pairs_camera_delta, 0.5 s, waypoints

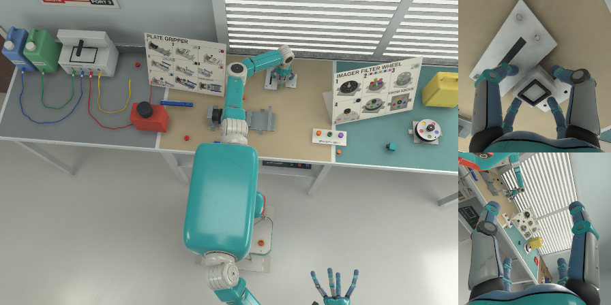R 360 415 1289, 2 -92 40, 91 -15 -39, 126, tips 0 -73 123, 72 0 123, 0 72 123, -72 0 123. L 285 -403 2016, 7 33 94, 16 -94 32, 69, tips 0 41 123, 42 0 123, 0 -41 123, -41 0 123. Base. Camera 1814, -6 -33 -94

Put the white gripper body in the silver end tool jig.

R: position x=+0 y=+0 z=+0 | L: position x=+0 y=+1 z=+0 grip=-13 thumb thumb_x=+0 thumb_y=-8 thumb_z=+0 index index_x=-7 index_y=+0 index_z=+0 middle middle_x=+0 middle_y=+7 middle_z=+0 ring ring_x=+7 ring_y=+0 ring_z=+0 | base forward=+0 left=+0 turn_left=+0.0
